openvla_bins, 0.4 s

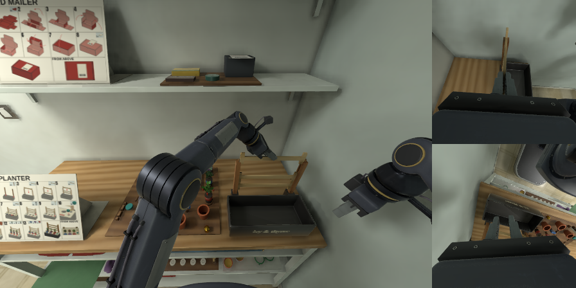R 354 185 403, -8 71 70, -90 25 -36, 21. L 233 50 590, 74 54 39, 1 58 -82, 5. Base. Camera 719, 0 -81 -59

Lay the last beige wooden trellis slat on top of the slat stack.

128 128 128 128 128 128 48 128 132 130 128 128 128 0 128 128 128
